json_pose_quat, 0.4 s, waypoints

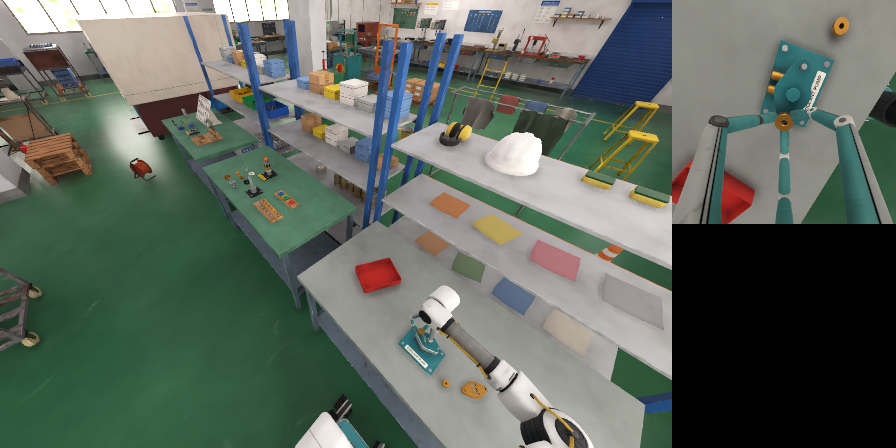R 550 47 967, 0 0 -100, -97 25 0, 22, tips 0 -18 198, 17 7 199, -14 9 199. Base. Camera 40 52 1987, 49 50 -71, 71 -71 -1
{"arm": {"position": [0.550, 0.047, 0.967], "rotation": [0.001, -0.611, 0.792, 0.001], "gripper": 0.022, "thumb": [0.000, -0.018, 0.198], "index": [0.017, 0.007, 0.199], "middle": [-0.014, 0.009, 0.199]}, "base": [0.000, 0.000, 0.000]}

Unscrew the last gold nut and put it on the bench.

{"arm": {"position": [0.549, 0.047, 0.969], "rotation": [0.000, -0.937, 0.350, 0.002], "gripper": 0.007, "thumb": [0.000, 0.000, 0.192], "index": [-0.009, -0.006, 0.188], "middle": [0.010, -0.005, 0.188]}}
